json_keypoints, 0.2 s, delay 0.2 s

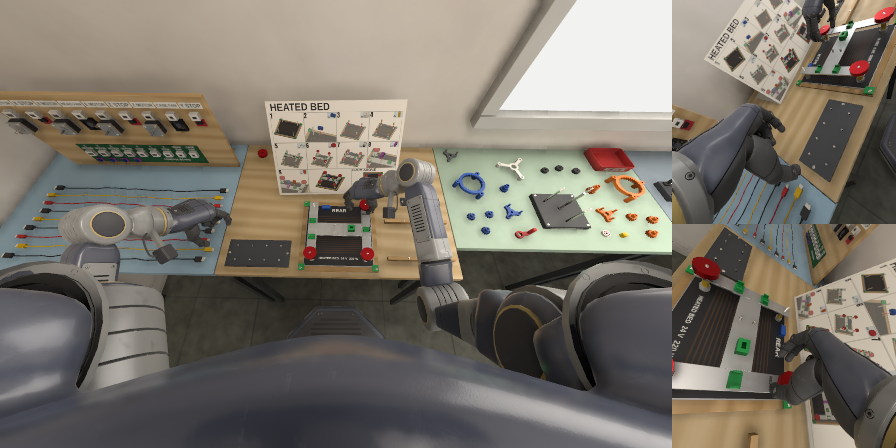R 467 -76 64, 1 0 -100, 37 93 0, 43, tips 15 18 124, 23 76 125, 6 76 126, -10 40 66, -22 39 59. L 343 313 152, 1 0 -100, -81 58 -1, 39, tips 15 -9 124, 15 -83 126, 6 -44 74, -10 -40 66, -21 -39 59. Base. Head 0 63. Camera 93 1 685, 46 0 -89, 0 -100 0
{"right": {"points": [466.1, -75.8, 184.1, 455.4, -105.5, 64.2, 479.0, -47.0, 64.1], "thumb": [14.8, 18.0, 124.3], "index": [23.4, 75.9, 125.5], "middle": [6.3, 76.2, 125.6], "ring": [-9.8, 40.4, 66.0], "little": [-21.7, 38.6, 59.1]}, "left": {"points": [342.0, 313.0, 271.8, 318.9, 330.4, 151.7, 367.0, 296.1, 152.0], "thumb": [15.1, -9.4, 124.1], "index": [15.2, -83.3, 125.5], "middle": [6.3, -43.7, 74.3], "ring": [-9.6, -40.1, 65.9], "little": [-21.2, -38.6, 59.1]}, "base": [0.0, 0.0, 0.000], "head": [-0.001, 1.098]}

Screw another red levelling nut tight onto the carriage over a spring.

{"right": {"points": [484.6, -95.6, 183.0, 480.8, -127.8, 63.2, 488.0, -64.2, 62.9], "thumb": [15.3, 17.0, 124.4], "middle": [6.2, 76.3, 125.5], "ring": [-9.9, 40.3, 65.3], "little": [-21.3, 38.9, 58.5]}, "left": {"points": [344.1, 312.6, 271.3, 320.6, 330.1, 151.2, 369.1, 295.6, 151.4], "thumb": [14.9, -8.8, 124.1], "index": [15.2, -83.4, 125.5], "middle": [6.4, -43.9, 74.2], "ring": [-9.6, -40.2, 65.7], "little": [-20.8, -38.7, 58.5]}, "base": [0.1, 0.1, 0.000], "head": [0.000, 1.096]}
